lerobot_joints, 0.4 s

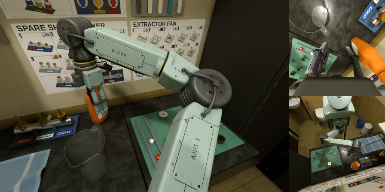R joints 49 114 -65 102 -61 107 119, 645 66 196, 1 0 -100, 83 56 1, 51. Torso joints 601. Base. Head -13 34. Camera 242 -20 489, 80 -19 -57, -23 -97 0
{"j1.pos": 48.8, "j2.pos": 113.7, "j3.pos": -64.7, "j4.pos": 102.0, "j5.pos": -60.5, "j6.pos": 107.1, "j7.pos": 119.4, "grip.pos": 42, "t1.pos": 600.9, "forward.pos": 0.0, "left.pos": 0.0, "turn_left.pos": 0.0, "pan.pos": -13.5, "tilt.pos": 34.4}

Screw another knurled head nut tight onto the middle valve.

{"j1.pos": 64.7, "j2.pos": 110.4, "j3.pos": -60.1, "j4.pos": 107.4, "j5.pos": -59.4, "j6.pos": 109.8, "j7.pos": 91.6, "grip.pos": 42, "t1.pos": 600.6, "forward.pos": 0.0, "left.pos": 0.0, "turn_left.pos": 0.0, "pan.pos": -13.4, "tilt.pos": 34.4}
